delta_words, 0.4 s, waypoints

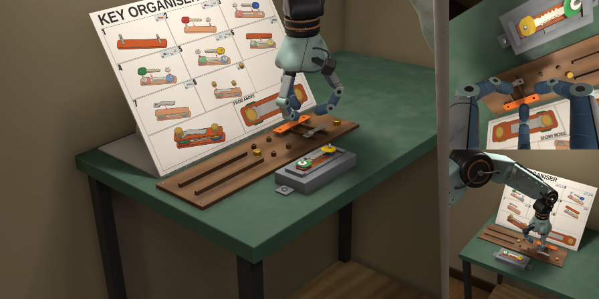R 115 433 1051, 0 100 1, -99 0 15, 38, tips 0 -27 133, 23 13 133, -23 14 133. Base. Camera 495, -3 43 90, 100 6 0

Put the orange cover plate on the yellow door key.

R left 16 down 6 away 53 cw 28 close 1t500500500i500500500m500500500
